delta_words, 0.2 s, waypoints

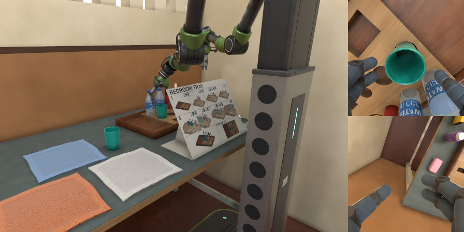R 224 170 1655, 0 100 -1, -29 -1 -96, 43, tips 0 -30 145, 12 30 147, -12 29 147. L -72 328 1274, 0 100 0, -100 0 4, 81, tips 0 50 145, 12 -49 147, -12 -49 146. Base. Camera 448, 0 31 95, 100 0 0

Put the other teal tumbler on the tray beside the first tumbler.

R right 0 close 1t500500500i500501500m500500500 L left 1 up 5 near 2 open 1t500502500i500498500m500498500
